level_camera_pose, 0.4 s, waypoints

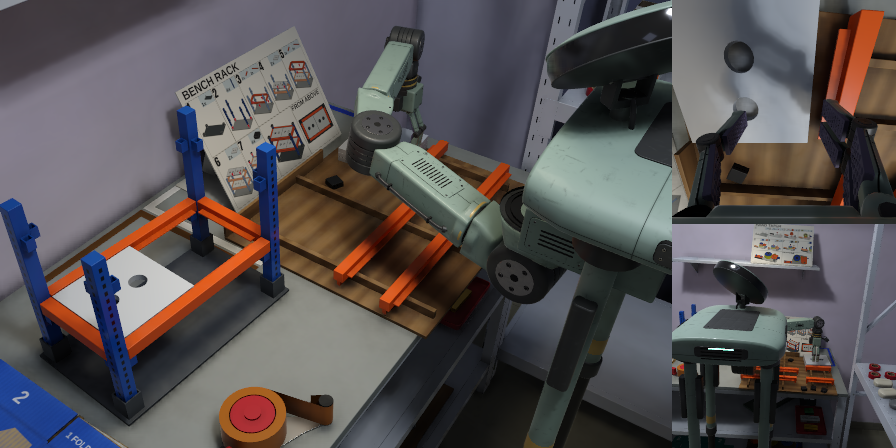R 169 956 1508, 0 100 0, 87 0 -49, 80. Base. Camera 1043, 1 63 78, 100 -2 0
R542739627500600500587500451080 B500500500

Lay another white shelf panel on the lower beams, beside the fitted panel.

R542746627500600500587500451080
